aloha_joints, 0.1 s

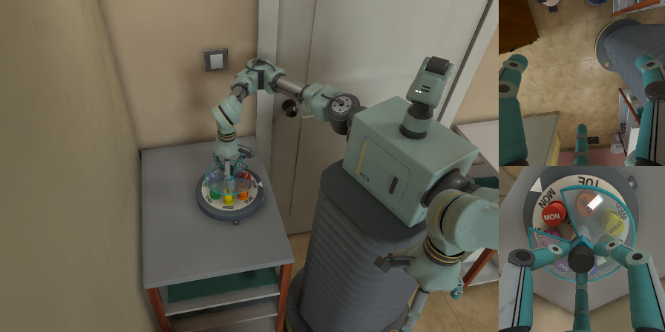R joints 64 82 -62 125 126 -114 83, 347 -410 953, 0 0 -100, 100 -5 0, 37, tips 0 -26 146, 22 13 146, -23 13 146. L joints -14 130 42 115 -82 111 -80, 337 301 1220, 0 0 -100, 0 -100 0, 142, tips 0 82 147, 71 -41 147, -71 -41 147. Torso joints 371. Base. Camera 799 439 1930, -38 -60 -71, -85 53 0
[-0.250, 2.267, 0.729, 2.008, -1.431, 1.934, -1.405, 1.00, 0.000, 0.082, 0.147, 0.071, -0.041, 0.147, -0.071, -0.041, 0.147, 1.118, 1.425, -1.087, 2.178, 2.196, -1.996, 1.450, 0.26, 0.000, -0.026, 0.146, 0.022, 0.013, 0.146, -0.023, 0.013, 0.146, 0.371, 0.000, 0.000, 0.000]

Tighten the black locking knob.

[-0.250, 2.267, 0.729, 2.008, -1.431, 1.934, -1.405, 1.00, 0.000, 0.082, 0.147, 0.071, -0.041, 0.147, -0.071, -0.041, 0.147, 1.074, 1.415, -1.035, 2.177, 2.207, -2.026, 0.815, 0.27, 0.000, -0.027, 0.147, 0.023, 0.014, 0.147, -0.024, 0.014, 0.147, 0.371, 0.000, 0.000, 0.000]
